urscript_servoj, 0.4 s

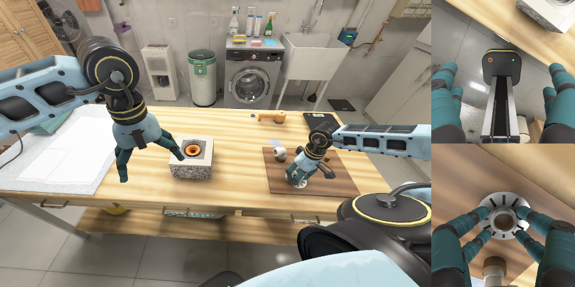R joints 48 107 -79 115 -92 58 100, 295 -490 34, 0 0 -100, 0 100 0, 34, tips 19 -25 131, 19 25 131, -19 25 131, -19 -25 131. L joints 105 15 -85 94 -75 97 -10, 412 -14 276, 0 0 -100, 0 -100 0, 112, tips 19 66 131, 19 -66 131, -19 -66 131, -19 66 131. Torso joints 691. Base. Camera 125 -39 592, 62 -32 -72, -46 -89 0
servoj([0.8316, 1.8652, -1.3842, 2.0117, -1.6132, 1.0058, 1.7508]) # right
rq_move(177) # right
set_thumb([0.019, -0.025, 0.131]) # right
set_index([0.019, 0.025, 0.131]) # right
set_middle([-0.019, 0.025, 0.131]) # right
set_ring([-0.019, -0.025, 0.131]) # right
servoj([1.8334, 0.2617, -1.4915, 1.6370, -1.3063, 1.6980, -0.1687]) # left
rq_move(0) # left
set_thumb([0.019, 0.066, 0.131]) # left
set_index([0.019, -0.066, 0.131]) # left
set_middle([-0.019, -0.066, 0.131]) # left
set_ring([-0.019, 0.066, 0.131]) # left
set_torso([0.691])
set_base([0.000, 0.000, 0.0000])

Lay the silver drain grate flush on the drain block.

servoj([0.8226, 1.8510, -1.3928, 2.0017, -1.6261, 0.9894, 1.7585]) # right
rq_move(178) # right
set_base([0.000, 0.000, 0.0001])
